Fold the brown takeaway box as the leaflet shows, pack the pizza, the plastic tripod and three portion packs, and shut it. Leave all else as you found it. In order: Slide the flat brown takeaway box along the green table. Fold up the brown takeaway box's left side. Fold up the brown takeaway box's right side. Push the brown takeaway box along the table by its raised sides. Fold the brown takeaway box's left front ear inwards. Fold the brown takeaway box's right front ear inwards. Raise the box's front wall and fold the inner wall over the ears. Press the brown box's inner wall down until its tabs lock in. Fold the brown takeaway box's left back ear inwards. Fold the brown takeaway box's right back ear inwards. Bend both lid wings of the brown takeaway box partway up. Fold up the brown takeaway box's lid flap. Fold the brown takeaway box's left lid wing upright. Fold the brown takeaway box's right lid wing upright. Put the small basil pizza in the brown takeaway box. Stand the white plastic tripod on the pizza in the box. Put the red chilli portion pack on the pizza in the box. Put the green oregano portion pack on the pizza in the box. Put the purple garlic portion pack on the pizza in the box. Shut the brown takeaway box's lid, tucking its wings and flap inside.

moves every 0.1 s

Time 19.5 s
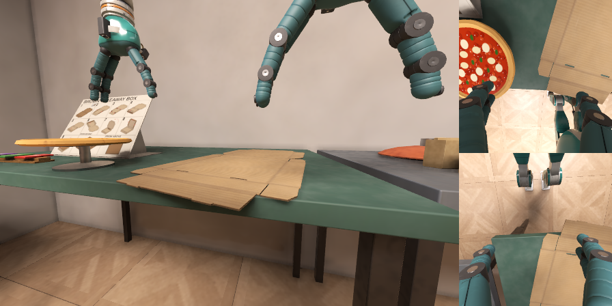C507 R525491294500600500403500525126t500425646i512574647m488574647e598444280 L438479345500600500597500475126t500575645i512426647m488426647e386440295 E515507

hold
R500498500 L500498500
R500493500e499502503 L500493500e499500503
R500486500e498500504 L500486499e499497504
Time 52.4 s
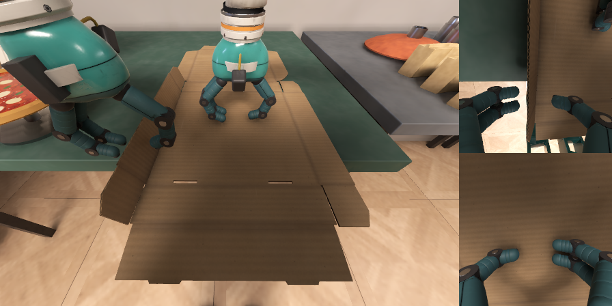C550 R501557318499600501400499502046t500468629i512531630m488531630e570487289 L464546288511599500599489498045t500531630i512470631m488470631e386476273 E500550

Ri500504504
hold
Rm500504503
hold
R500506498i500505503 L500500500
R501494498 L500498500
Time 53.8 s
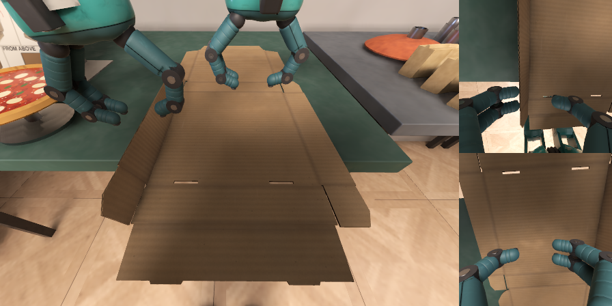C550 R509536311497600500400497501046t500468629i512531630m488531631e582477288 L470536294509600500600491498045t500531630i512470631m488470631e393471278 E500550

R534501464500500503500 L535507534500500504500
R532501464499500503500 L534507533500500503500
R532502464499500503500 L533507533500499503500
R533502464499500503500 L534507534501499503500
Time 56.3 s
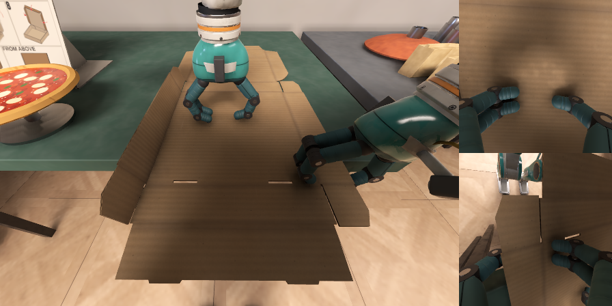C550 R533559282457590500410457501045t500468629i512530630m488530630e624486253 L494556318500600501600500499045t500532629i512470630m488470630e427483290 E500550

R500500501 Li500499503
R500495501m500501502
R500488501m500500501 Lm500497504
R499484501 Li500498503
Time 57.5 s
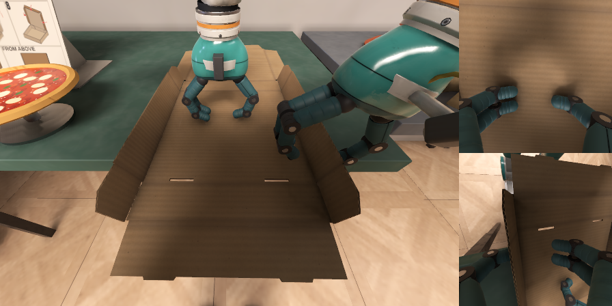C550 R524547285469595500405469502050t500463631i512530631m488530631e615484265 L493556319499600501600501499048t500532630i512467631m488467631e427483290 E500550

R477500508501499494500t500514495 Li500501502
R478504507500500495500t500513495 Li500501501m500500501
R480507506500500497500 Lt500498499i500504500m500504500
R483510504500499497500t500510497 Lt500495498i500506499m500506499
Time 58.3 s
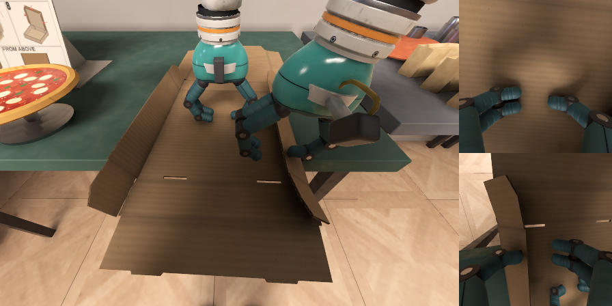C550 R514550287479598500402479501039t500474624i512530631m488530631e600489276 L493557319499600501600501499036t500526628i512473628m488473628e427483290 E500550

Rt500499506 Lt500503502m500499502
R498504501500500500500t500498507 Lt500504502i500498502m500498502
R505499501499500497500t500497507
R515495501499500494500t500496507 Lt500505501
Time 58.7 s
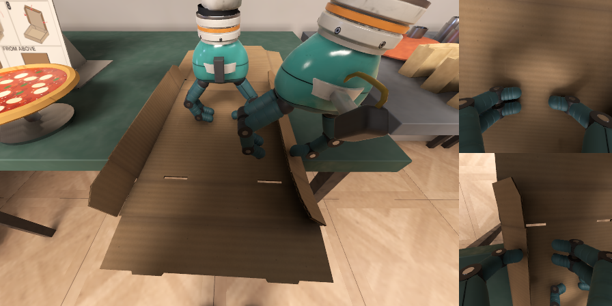C550 R516549287483598500402483501040t500473629i512530631m488530631e600488277 L494557318500600501600500499037t500527628i512473628m488473628e427483290 E500550

R521495501499500495500t500495506 Li500497502
R524498500t500496503 Lm500497502
R524503499t500497501
R522505500
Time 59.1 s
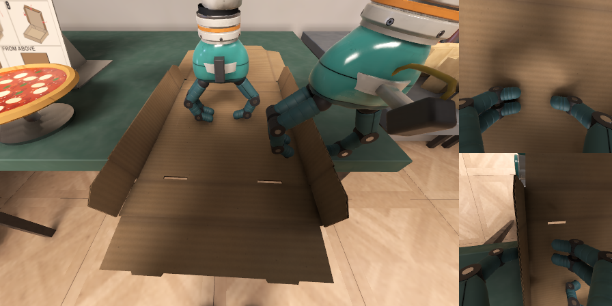C550 R526548287486599500401486502045t500468633i512530631m488530631e607484273 L494557318500600501600500499040t500529628i512472628m488472628e427483290 E500550

R518501500500500498500t500500498
R513497500500500496500t500500497
R507497501
hold
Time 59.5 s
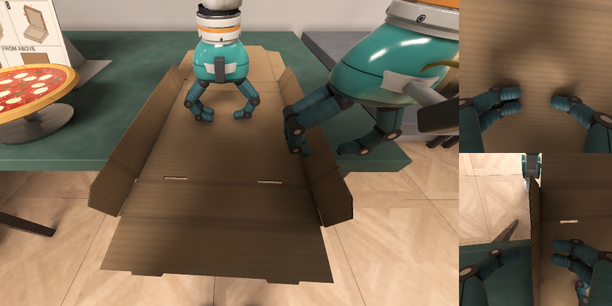C550 R531547287489599500401489501045t500468630i512530631m488530631e610482271 L494557318500600501600500499041t500529628i512472629m488472628e427483290 E500550

hold
R500501500
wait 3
R500501501
hold
R500501500
hold
hold
R492508500500502500500 L499492499
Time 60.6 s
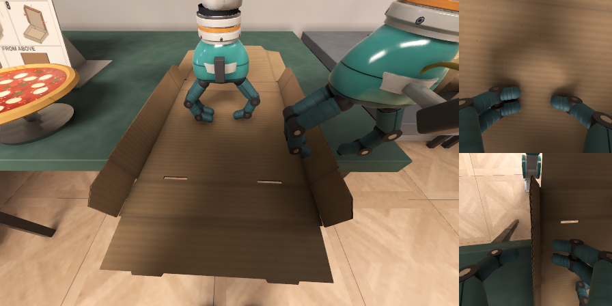C550 R531548287489599500401489502045t500468630i512530631m488530631e610482271 L494557318500600500600500499041t500530628i512472629m488472629e427483290 E500550

R484515499500503499500 L499478499
R484517500 L500468500t500501501
R489516500500501500500 L500468499t500501501
R495511499e495504502 L501474499
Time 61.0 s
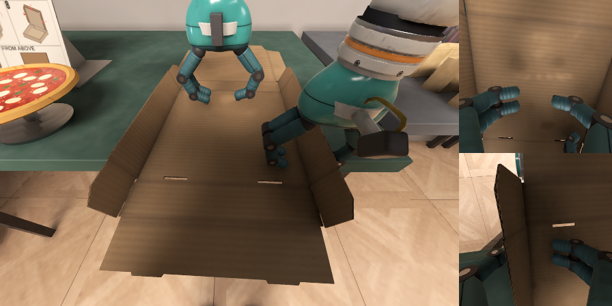C550 R525555286490599500401490505045t500468630i512530631m488530631e605488274 L494543318500600501600500499045t500531629i512470630m488470630e425477291 E500550

L500488500
hold
hold
hold
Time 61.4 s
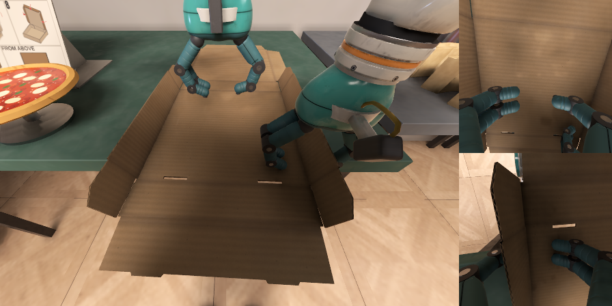C550 R525555286490599500401490505045t500468630i512530631m488530631e604488274 L494542318500600500600500499045t500532630i512470630m488470630e424475291 E500550

R500500500 L500490499
R499500500 L497482497
L485486490499500498500
L471496481499501497500
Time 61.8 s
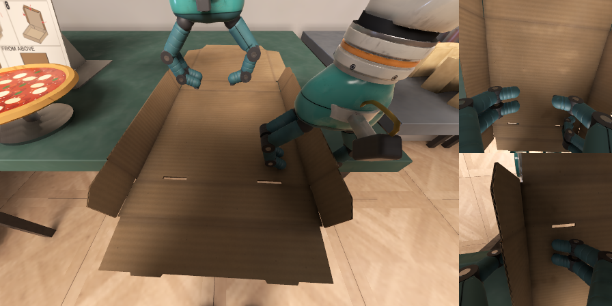C550 R524555287490599500401490505045t500468630i512530631m488530631e604488274 L489536315502600500600498499045t500532630i512470630m488470630e420473291 E500550

L465499477500501496500
L465499477500501495500
L465499477499501495500
L465499477499501496500
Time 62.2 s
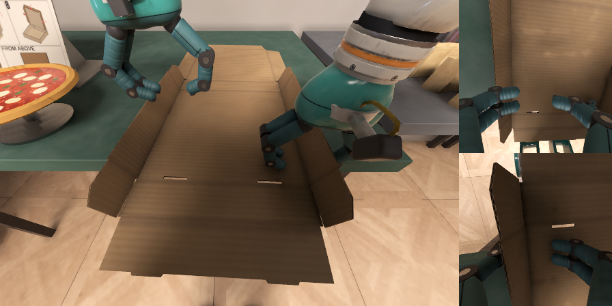C550 R524555286490599500401490505045t500468630i512530631m488530631e604488274 L474535304509600500600491497045t500532630i512470630m488470630e400473283 E500550

L465499477499502496500
L467500476499502496500
L475507473
L486514471
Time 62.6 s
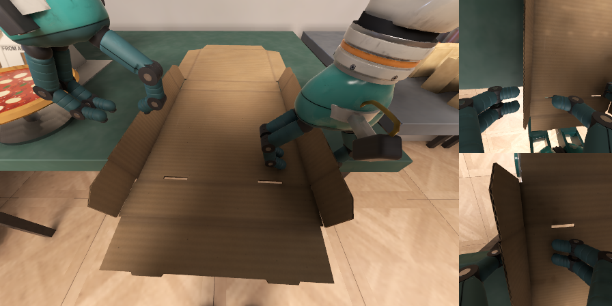C550 R524555287490599500401490505045t500468630i512530631m488530631e604488274 L462537293514599499599486495045t500532630i512470630m488470630e384471272 E500550

L496521481
L501525494500500502500
L503527500
L504526500500500502500
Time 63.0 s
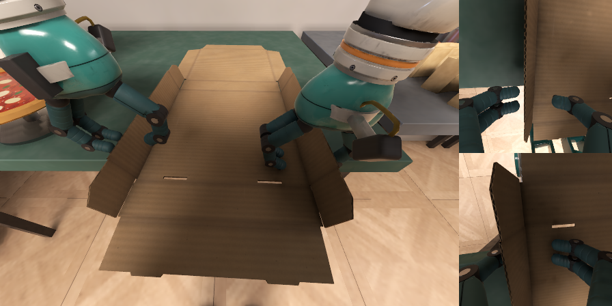C550 R524555286490599500401490505045t500468630i512530631m488530631e604488274 L462548289512599499599488495045t500532630i512470630m488470630e384477270 E500550

L506523499
L508519499
L506510500
L501503500
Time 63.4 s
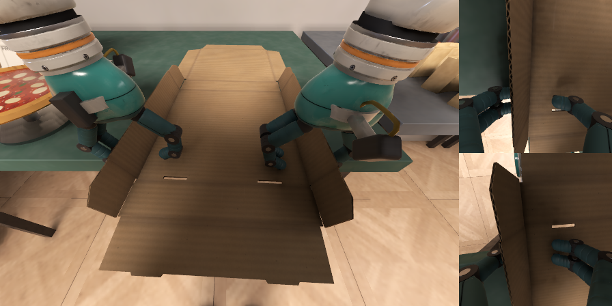C550 R524555286490599500401490505045t500468630i512530631m488530631e604488274 L464554289511599499599489495045t500532630i512470630m488470630e387483272 E500550

hold
hold
hold
hold
R496501498 L504501499
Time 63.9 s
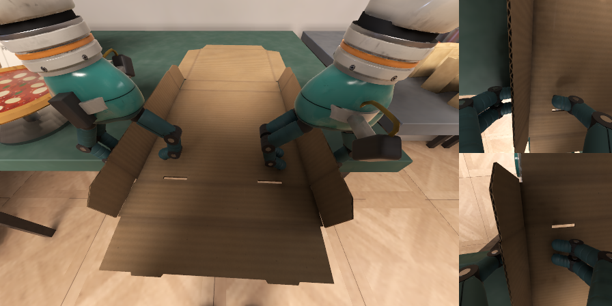C550 R524555286490599500401490505045t500468630i512530631m488530631e604488274 L464554289511599500599489495045t500532630i512470630m488470630e387483271 E500550

R492501497 L508501497
R492501499 L508501498e507500506
R493501501 L507500500
R495500505t500502500 L507500504500499500500
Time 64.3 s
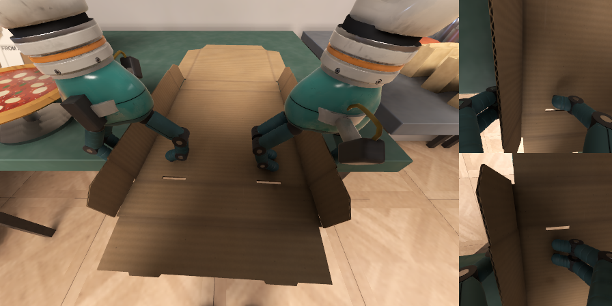C550 R521555286490600500401490505048t500465630i512530631m488530631e601489275 L467555289510599499599490496047t500532630i512468631m488468630e389483273 E500550

R498499511 L506500509
R502500522500498501500t500505499 L506500519500499500500
R504500531 L508500528500498499500i500503500m500503500
R504500535500498500500t500506499 L509500531500498499500
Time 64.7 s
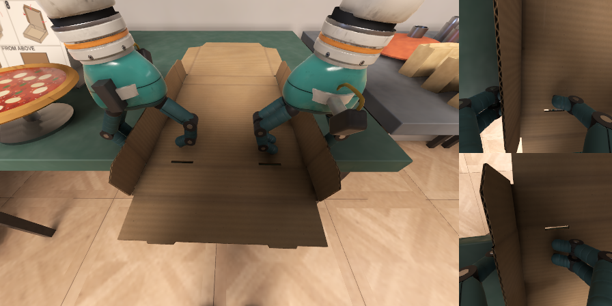C550 R523555295490599500401490503047t500466630i512530631m488530631e601487276 L469555296510599500599490498047t500532630i512467631m488467631e393483276 E500550

R503499534501498500500t500506499 L508500530i500504500m500504500
R502499526501498501500 L506500523500499500500
R501499516t500506499 L505500514m500505500
R499499507t500506499 Li500505499
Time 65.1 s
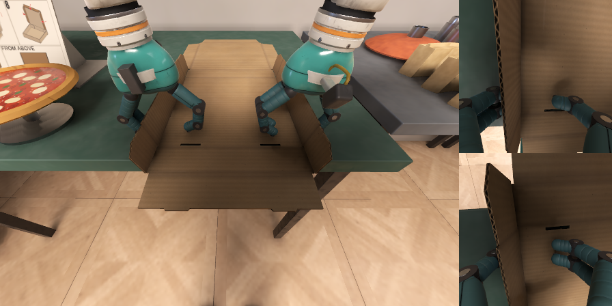C550 R525555306490599500401490501046t500467630i512530631m488530631e600486278 L471555306510600499600490500047t500532630i512468631m488468631e397483279 E500550

L503499502501500499500m500505500
Rt500506499 Lm500505499
Li500505499
Lm500505499
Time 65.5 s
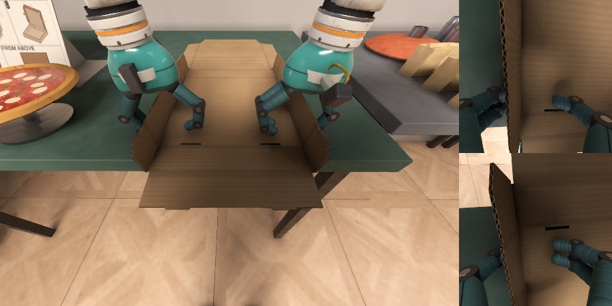C550 R525555306490599500401490501045t500468630i512530631m488530631e600486278 L471555306510600500600490500046t500532630i512469631m488469631e397483279 E500550

hold
R503496500t500506498 L497496500i500505499m500505499
R514488500 L486488501
R515478500 L481485493
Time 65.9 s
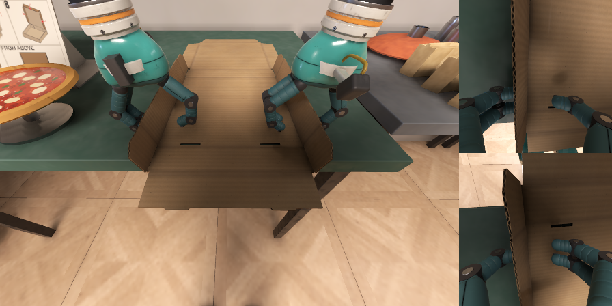C550 R527553306489599500401489501041t500472629i512530631m488530631e602484277 L468552306511599500599489500043t500532630i512472630m488472630e394481278 E500550

R502470500t500498500 L486492475500500501500i500499500m500499500
R491467500t500496501 L492499461i500497500m500497500
R486465500t500495501 L493500457500500501500
R484473507499500499500 L495500466
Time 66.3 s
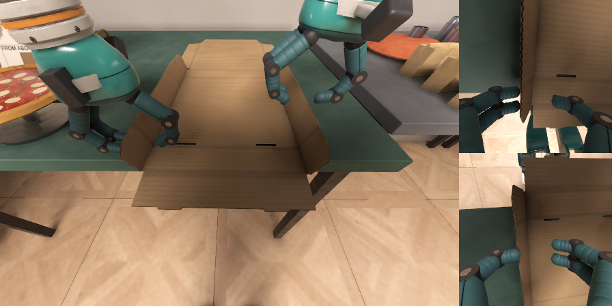C550 R525537307489599500401489500044t500469629i512530631m488530631e602478279 L463550290509600501600491500044t500532630i512471630m488471630e387480272 E500550

R482490523499500497500 L498500483499500501500
R479504534500500496500e465497520
R478508538500500495500
R479507538500500495500
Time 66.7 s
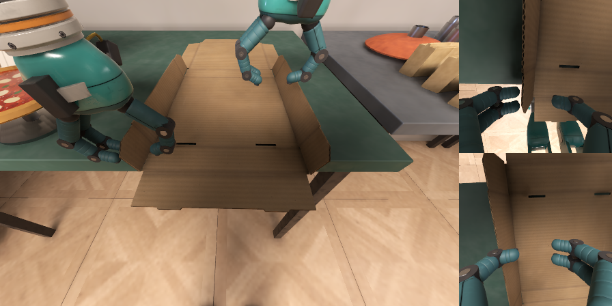C550 R516538321496600499400496501045t500468629i512530631m488530631e587476287 L463550288508600500600492500045t500532630i512470630m488470630e386480271 E500550

R479507537501500496500 L500500500
R483512530501500497500
R492522515
R499530504
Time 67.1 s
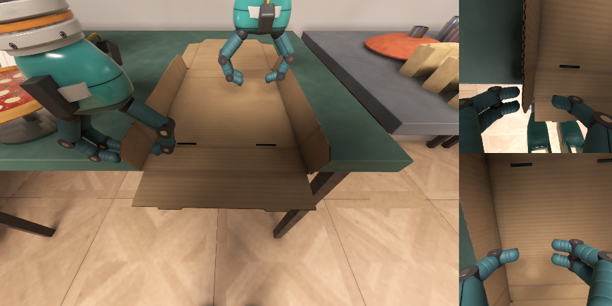C550 R510546331500600499400500501045t500468629i512530631m488530631e573478291 L463550288509600500600491500045t500532630i512470630m488470630e386480272 E500550

R501533500
R500527500
R500518500
R500511500
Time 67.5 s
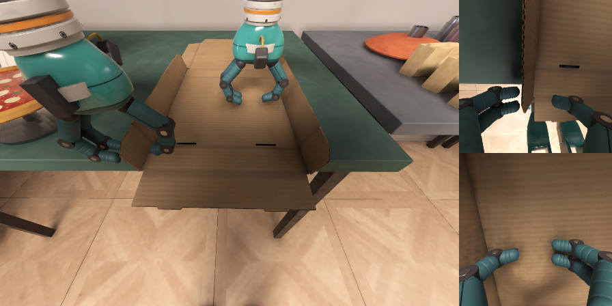C550 R510556331500600500400500501045t500468629i512530631m488530631e571484290 L463550288509600500600491500045t500532630i512470630m488470630e386480272 E500550

R500509500
R500507500
R501506500i500501501m500501501
Rt500500501
Rm500502501
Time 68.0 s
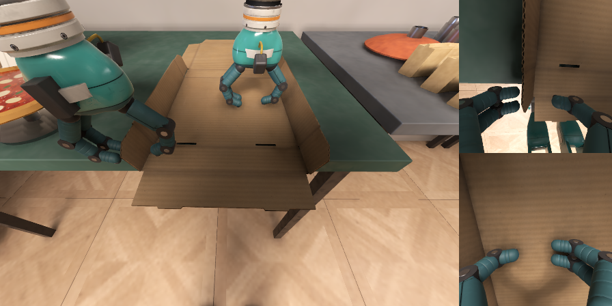C550 R510557331499600500400499500044t500468629i512530630m488529630e571485289 L463550288509600500600491500045t500532630i512470630m488470630e386480272 E500550

Ri500502502m500502502
L498500501
Rm500503502 L493501501500502500500
L494502501
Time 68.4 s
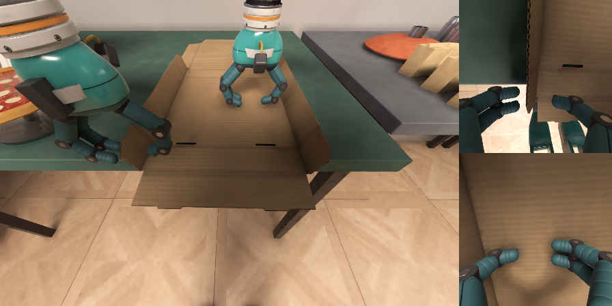C550 R510557331499600500400499500044t500468629i512530630m488530630e571485290 L461551288509600499600491498045t500532630i512470630m488470630e385480271 E500550

Rt500501502 L506504501
L516503501500499500500
Ri500503503 L519499501500495500500
Rt500500502m500503503 L517495502500491500500e514501510
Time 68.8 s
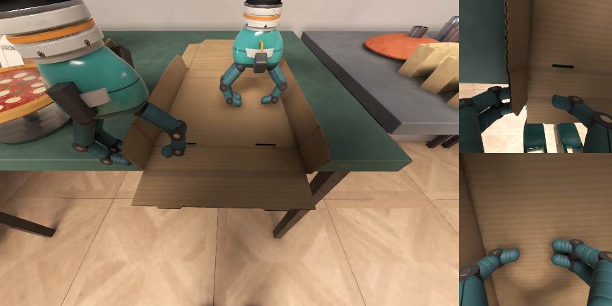C550 R510557332500600500400500500044t500469629i512530630m488530630e571485290 L467551288509600500600491503045t500532630i512470630m488470630e389482274 E500550

L514495504500487500500
Rm500503502 L511495506500484500500
L510495508500483500500i500501500m500499500
L510495510500483500500
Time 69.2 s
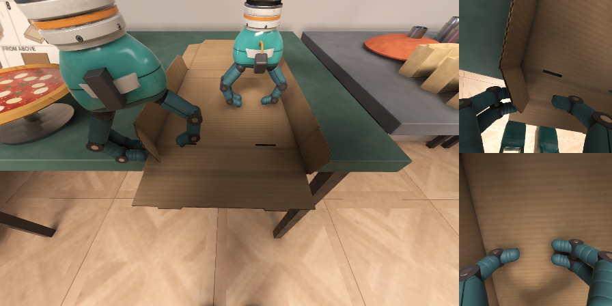C550 R510557332499600500400499500044t500469630i512530631m488530631e571485289 L472549290508600502596492527046t500532630i512468631m488470630e394483277 E500550

Rt500499501m500504502 L510496511500483500500i500502500
L508496513500483500500
L507496514500484500500i500503499
L505497514500484500500
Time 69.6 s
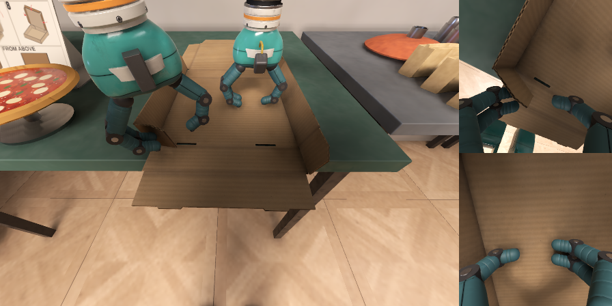C550 R510557332499600500400499500044t500469630i512530631m488530631e571485289 L475548295508600504587491548046t500532630i512468631m488469630e398485279 E500550

Ri500503502 L504498515500483500500i500503499
L503498517500483500500i500503499
L501498517500484500500i500503499
Rt500498501m500505502 L499499517500484500500i500503499
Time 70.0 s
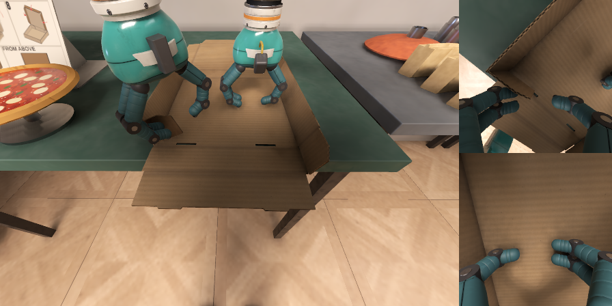C550 R510557332499600500400499500044t500469630i512530631m488530631e571485289 L476547303506600506570491571045t500532630i512470631m488469630e400485280 E500550

L497500518500483500500
L495501518500484501500
L493502517500484501500
L495500511500488500500
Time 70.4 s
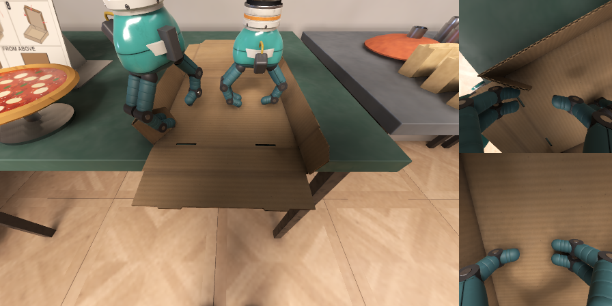C550 R510557332499600500400499500044t500469630i512530630m488530631e571485289 L474547310504600507550492586045t500532630i512471630m488469630e402486281 E500550

L499496499500499500500
Ri500504502 L503492490501507500500i500500499
Rt500498500 L504490487500509500500i500499500
L503488487500509500500
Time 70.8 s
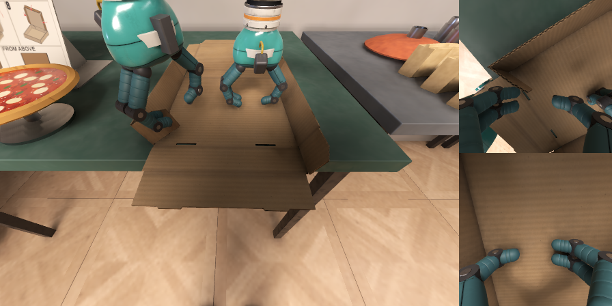C550 R510557332499600500400499500045t500469629i512530630m488530630e571485289 L475543305505600507558492581045t500532630i512471630m488469630e401484281 E500550

Rm500505502 L502485490500509500500
Rt500498501m500506502 L501483493500509500500i500499501
L501483493499509500500
L501487494499508500500
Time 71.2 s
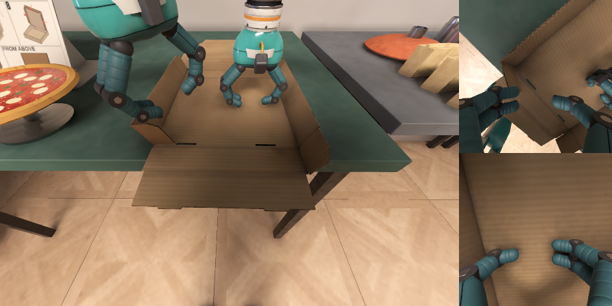C550 R510557332499600500400499500046t500468629i512530630m488531630e571485289 L476536301506600506568491573045t500532630i512470631m488469630e400481281 E500550

L500494498500504500500
Rt500499501i500504503 L500499500
hold
hold
L495501510499508501500
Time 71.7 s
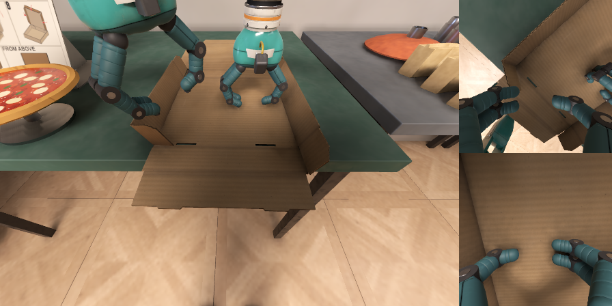C550 R510557332499600500400499500046t500468629i512530630m488531630e571485289 L476535301506600506570491571045t500532630i512470631m488469630e400480282 E500550

Ri500505503m500504502 L490501518499515501500
L488501520499517501500
L488501520500518502500
Rm500503503 L488501520500518502500
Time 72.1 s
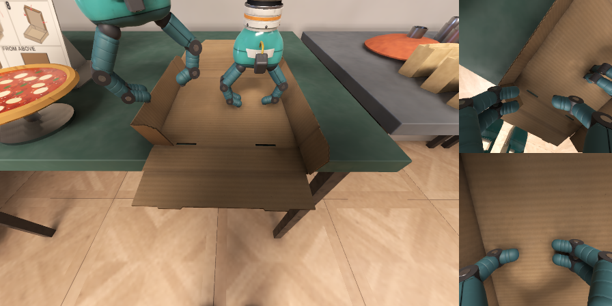C550 R510557332499600500400499500046t500468629i512530630m488532630e571485289 L471535309505600504585494552045t500532630i512470631m488469630e398477281 E500550

L487501521499518502500
Rt500500501 L487501521499518502500
L488502520500517502500
Rt500500501 L488502520500517502500
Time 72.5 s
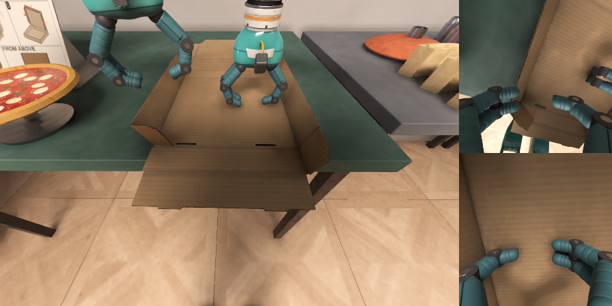C550 R510557332499600500400499500046t500468630i512530631m488531631e571485289 L466535318503600501596497527045t500532630i512470631m488469630e398475282 E500550

L489501520499518502500
L489501520499518502500
Rt500500501m500502502 L489504520500517501500
L493515520500510501500
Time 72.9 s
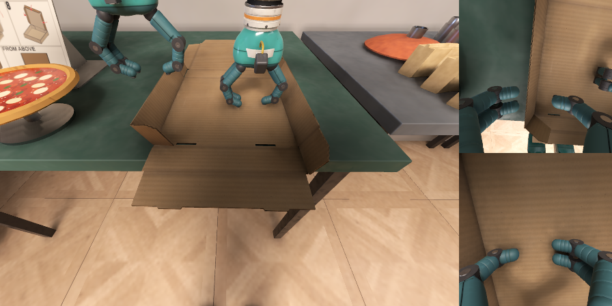C550 R510557332499600500400499500046t500468630i512531631m488532631e571485289 L461536326500600500600500501045t500532630i512470631m488469630e400474283 E500550

L498527521
L501533521
L501532519
L506520511501500504500
